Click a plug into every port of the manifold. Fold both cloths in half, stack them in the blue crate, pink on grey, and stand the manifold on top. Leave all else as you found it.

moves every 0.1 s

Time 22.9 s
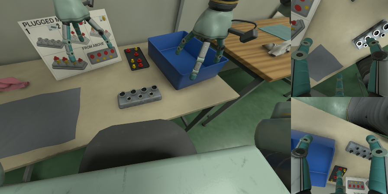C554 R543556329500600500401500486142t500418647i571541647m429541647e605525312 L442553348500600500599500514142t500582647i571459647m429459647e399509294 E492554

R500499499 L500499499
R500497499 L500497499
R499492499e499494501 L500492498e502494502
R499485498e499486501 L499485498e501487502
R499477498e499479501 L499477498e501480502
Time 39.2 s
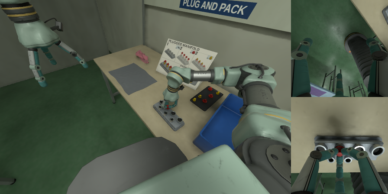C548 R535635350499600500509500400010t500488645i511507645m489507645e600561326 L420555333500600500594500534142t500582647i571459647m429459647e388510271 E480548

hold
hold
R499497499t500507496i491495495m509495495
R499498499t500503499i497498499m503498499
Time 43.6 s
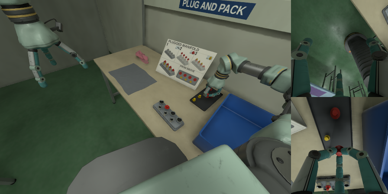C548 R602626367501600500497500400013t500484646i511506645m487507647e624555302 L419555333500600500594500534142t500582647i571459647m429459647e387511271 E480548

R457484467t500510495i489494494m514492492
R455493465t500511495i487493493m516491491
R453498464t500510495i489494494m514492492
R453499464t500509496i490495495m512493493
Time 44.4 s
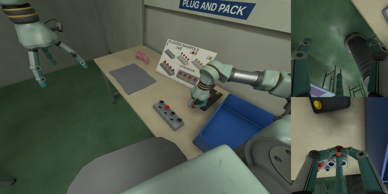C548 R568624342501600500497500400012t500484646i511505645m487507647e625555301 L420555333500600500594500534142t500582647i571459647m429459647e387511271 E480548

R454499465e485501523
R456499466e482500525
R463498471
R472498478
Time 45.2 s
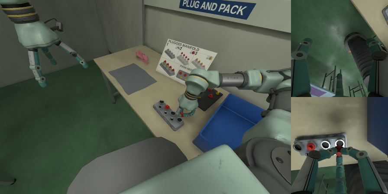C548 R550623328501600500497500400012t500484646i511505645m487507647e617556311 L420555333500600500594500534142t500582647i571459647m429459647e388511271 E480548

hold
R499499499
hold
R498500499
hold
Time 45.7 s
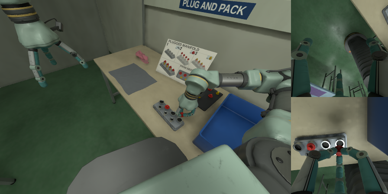C548 R550624328501600500497500400012t500485646i511505645m487507647e617556311 L420555333500600500594500534142t500582647i571459647m429459647e388511271 E480548

hold
hold
R500509497500500502500
R501518496500500504500
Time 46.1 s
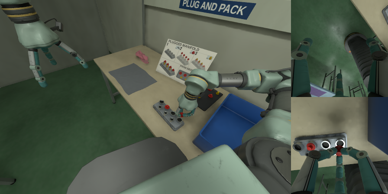C548 R550625328500600500497500400012t500485646i511505645m487507647e617556311 L420555333500600500594500534142t500582647i571459647m429459647e388511271 E480548

R502523496500500505500
R501520497
R500516498
R499514498
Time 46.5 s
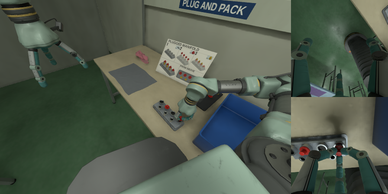C548 R550633327495600500497500400012t500485646i511505645m487507647e619559309 L420555333500600500594500534142t500582647i571459647m429459647e387511271 E480548

R499514499
R500514500
R500515500t500507497
R500519500t500508497i489494495m514491492
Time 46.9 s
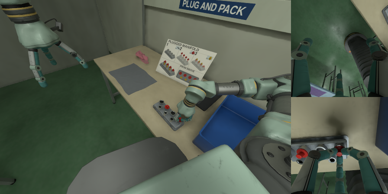C548 R550636328495600501497501400012t500486644i512507644m487508646e619561310 L420555333500600500594500534142t500582647i571459647m429459647e388511272 E480548

R500519500t500509497i487493494m516490491
R501518500t500509496i486492493m516490490
R501512499
R501506498
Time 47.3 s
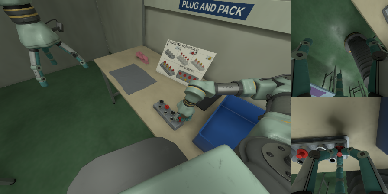C548 R550636329495600501497501400012t500486644i511507644m487509646e619561311 L419555334500600500594500534142t500582647i571459647m429459647e388511274 E480548

R500499498
R500494497
R500493497
hold
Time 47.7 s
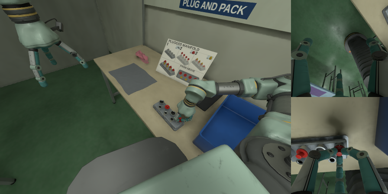C548 R550636327496600500497500400012t500486645i511506645m487508646e619560309 L420555333500600500594500534142t500582647i571459647m429459647e388511271 E480548

Rt500510495m512493493
Rm511494494
Rt500511495
Rt500510495i488493493m510494494
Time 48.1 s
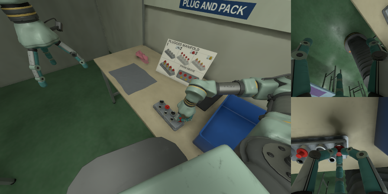C548 R550635327495600500497500400010t500486645i511506645m490506645e619560309 L420555333500600500594500534142t500582647i571459647m429459647e388511271 E480548

R500498499t500504498i495497497m505497497
R500499499t500499500i501500500m500500499
Rt500498500i501501500m498501500
Rt500497500i502501500m497501500
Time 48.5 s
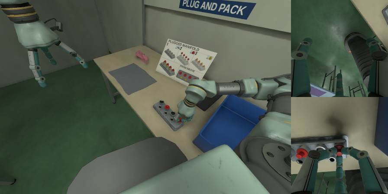C548 R550635327495600500497500400014t500484645i513507645m488507645e619560309 L420555333500600500594500534142t500582647i571459647m429459647e388511271 E480548

R500490499t500496500i503502500m497502500
R502479501t500490500i510506500m490506500
R513475509t500489501i511507501m488507501
R526481519500499500500i510506501
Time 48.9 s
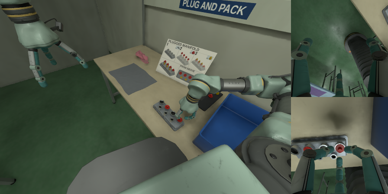C548 R553629329495600500497500400035t500473646i522512646m479512645e621558307 L420555333500600500594500534142t500582647i571459647m429459647e388511271 E480548

R539490528m494504501
R545495533500499499500t500498501m497502501
R547498535t500499500
R547499535t500499500
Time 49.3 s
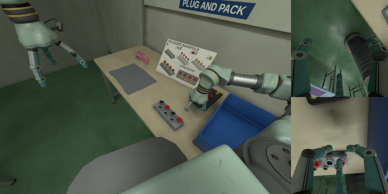C548 R567627340496600499498499400042t500471647i525515646m475514646e626556300 L420555333500600500594500534142t500582647i571459647m429459647e387511271 E480548

R547499535
R547498535501499498500
R547499535
R547500535
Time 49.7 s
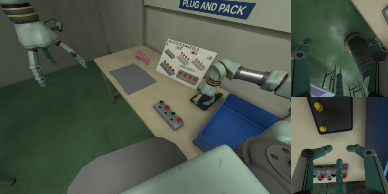C548 R588628356497600500499500400043t500470646i525515646m475515647e627556297 L420555333500600500594500534142t500582647i571459647m429459647e387511271 E480548

R547503535
R546506535500499498500e491500517
R546510534e487501520
R545512534e483503525
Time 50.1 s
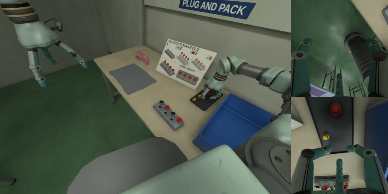C548 R605631369498600499500499400043t500470646i525515646m475515647e624556302 L420555333500600500594500534142t500582647i571459647m429459647e387511271 E480548

R545515533501500498500
R543516532
R538515527
R530512522
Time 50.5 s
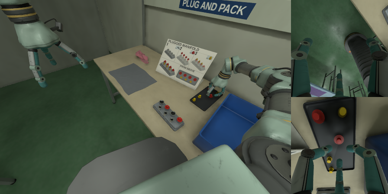C548 R621638381499600499500499400043t500470646i525515646m475515647e616559312 L419555333500600500594500534142t500582647i571459647m429459647e387511271 E480548

R518507513
R508502505
hold
hold
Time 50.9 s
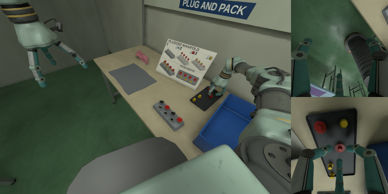C548 R625639384499600500500500400043t500470646i525515646m475515647e612562316 L419555333500600500594500534142t500582647i571459647m429459647e387511271 E480548

hold
R499498499
hold
R499500498t500506500i496498500m505497500
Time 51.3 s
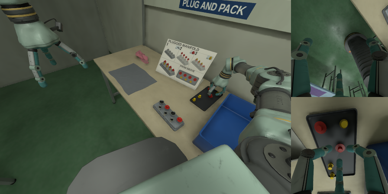C548 R625639384499600500500500400043t500470646i525515646m475515647e611562317 L419555333500600500594500534142t500582647i571459647m429459647e387511271 E480548

R499505497t500512500i490494500m510494500
R498510497501500499500t500512500m511494500
R498512497t500511500i490494500m510495500
R498510497t500503499i497498499m504498498
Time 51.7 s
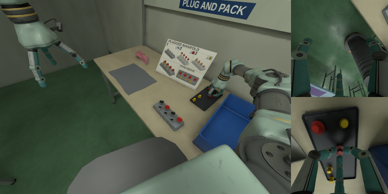C548 R624643384500600500500500400017t500484647i515509647m486508647e611563317 L420555333500600500594500534142t500582647i571459647m429459647e387511271 E480548

Rt500501500i499500500m501499500
Rt500502499i498499499m503498499
Rt500507498i492495497m508495497
Rt500511495i486492493m514492493
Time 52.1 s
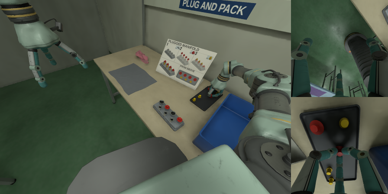C548 R624644384500600500500500400011t500487646i513507645m489506645e611564317 L420555333500600500594500534142t500582647i571459647m429459647e387511271 E480548

Rt500512494i485492491m514491491
R500494499t500510495i487493492m513492492
R499483499i488493493m512493493
R498469498
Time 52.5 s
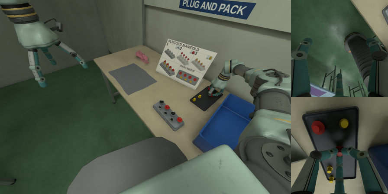C548 R624641384500600500500500400009t500487645i512507645m490506645e611563316 L420555333500600500594500534142t500582647i571459647m429459647e387511271 E480548

R494455495
R487451490
R473459484
R461473478
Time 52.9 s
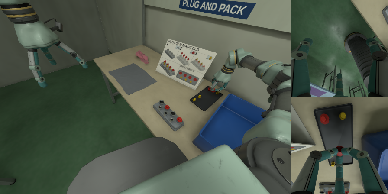C548 R618626380501600501500501400009t500487645i512506645m490506645e618555311 L419555333500600500594500534142t500582647i571459647m429459647e387511271 E480548

R453486473
R449494472
R448498471
R448499471
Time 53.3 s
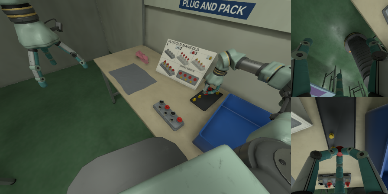C548 R599624370501600501500501400009t500487645i512506645m490506645e623554304 L419555333500600500594500534142t500582647i571459647m429459647e387511271 E480548

R449499471
R448498471
R448498471
R448499471
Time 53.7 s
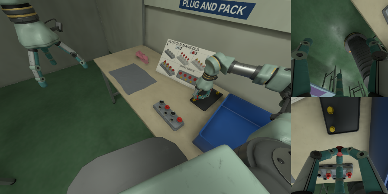C548 R582624361501600501500501400009t500487645i512506645m490506645e623555304 L420555333500600500594500534142t500582647i571459647m429459647e387511271 E480548

R449499471e491499514
R449499471e488498517
R449498472
R449499472
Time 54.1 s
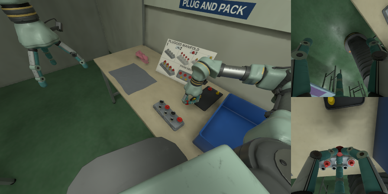C548 R561624349501600501500501400009t500487645i512506645m490506645e619554309 L420555333500600500594500534142t500582647i571459647m429459647e388511271 E480548

R450499472
R453499474
R462498478
R472498484
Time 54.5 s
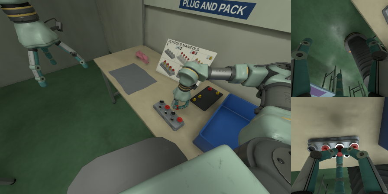C548 R545624341501600501500501400009t500487645i512506645m490506645e612555318 L420555333500600500594500534142t500582647i571459647m429459647e388511271 E480548

R485498490
hold
hold
R500499499
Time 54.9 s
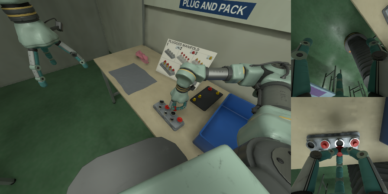C548 R542624339500600500500500400009t500487645i512506645m490506645e609556320 L420555333500600500594500534142t500582647i571459647m429459647e388511271 E480548

hold
R500502499
R500511499500500501500
R500520499500500502500
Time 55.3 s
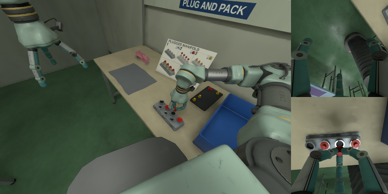C548 R542626339500600500500500400009t500487645i512506645m490506645e609557320 L420555333500600500594500534142t500582647i571459647m429459647e388511271 E480548

R500522499500500502500
R500519499500500502500
R500516499
R500514499
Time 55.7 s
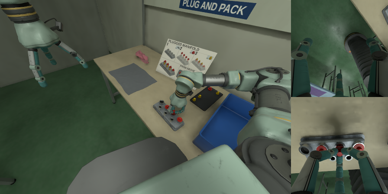C548 R542634339497600500500500400009t500487645i512506645m490506645e610560319 L420555333500600500594500534142t500582647i571459647m429459647e388511271 E480548

R500514499
R499513500
R500517501
R500520501i487492493m513492492e494507504
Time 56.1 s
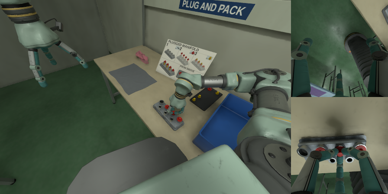C548 R542636341497600501500501400009t500489644i512508644m490507644e610562320 L420555333500600500594500534142t500582647i571459647m429459647e388511273 E480548

R500520501e495505504
R500518500
R500512500
R500505499
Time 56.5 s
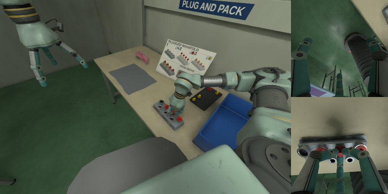C548 R542636341498600501500501400009t500489644i512508644m490508644e609561321 L419555334500600500594500534142t500582647i571459647m429459647e388511273 E480548

R500499498
R500494497
R500494498
hold
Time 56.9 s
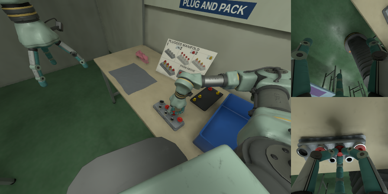C548 R542635339498600500500500400009t500488645i512507645m490507645e609560319 L420555333500600500594500534142t500582647i571459647m429459647e388511271 E480548

hold
R499495498
Ri488494493m512493493
Rt500506497i492496496m508496496
R499497499t500502499i498499499m502499499
R499498498t500499500i501500500m499500500
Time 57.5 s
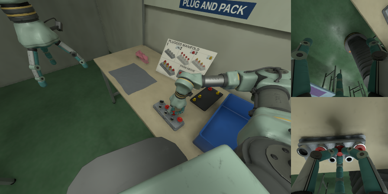C548 R542635339497600500500500400011t500487646i513507646m489507646e609560319 L420555333500600500594500534142t500582647i571459647m429459647e388510271 E480548

R500499498t500498500i502501500m498501500
R500495499t500497500i503501500m497502500
R502484500t500495500i504503500m495503500
R507476504t500486500i511507500m488507500
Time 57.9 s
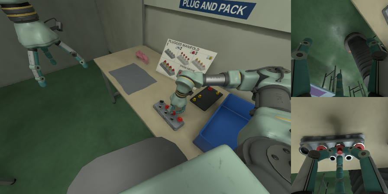C548 R543632340497600500500500400020t500482646i516509646m485509646e610560319 L420555333500600500594500534142t500582647i571459647m429459647e388511271 E480548

R521478514502500499500i510506501m488506501
R536486524503500498500t500491501
R546493531504500497500
R549497533504500497500i502501500m498501500
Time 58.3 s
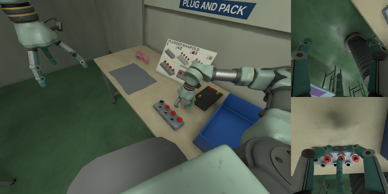C548 R556627349500600504500504400042t500471647i525514647m475514647e616556313 L420555333500600500594500534142t500582647i571459647m429459647e388511271 E480548

R550499534505501497500t500499500
R550499534505501497500
R550499535505501496500
R550498535505500496500
